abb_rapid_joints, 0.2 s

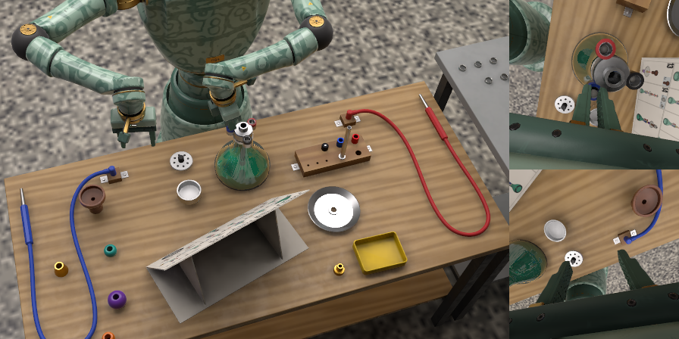R joints 112 61 -103 111 127 -104 95, 463 -301 254, 1 0 -100, -22 -98 0, 68. L joints 99 0 -93 84 128 -117 36, 451 -39 221, 0 15 -99, 100 4 1, 11. Torso joints 288. Base. Camera 1534 -367 1719, -51 19 -84, 31 95 3
T_ROB_R: MoveAbsJ [112.0,60.8,-102.8,111.1,127.3,-104.0,94.7], vmax, fine, tool0;
T_ROB_R: g_MoveTo 67.5;
T_ROB_L: MoveAbsJ [99.2,0.0,-93.5,83.9,128.4,-117.1,35.6], vmax, fine, tool0;
T_ROB_L: g_MoveTo 10.7;
Set_torso [288.1];
Set_base [0.0,0.0,0.0];

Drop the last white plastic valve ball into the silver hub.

T_ROB_L: MoveAbsJ [99.2,0.0,-93.5,83.7,128.4,-117.1,35.4], vmax, fine, tool0;
T_ROB_L: g_MoveTo 20.7;
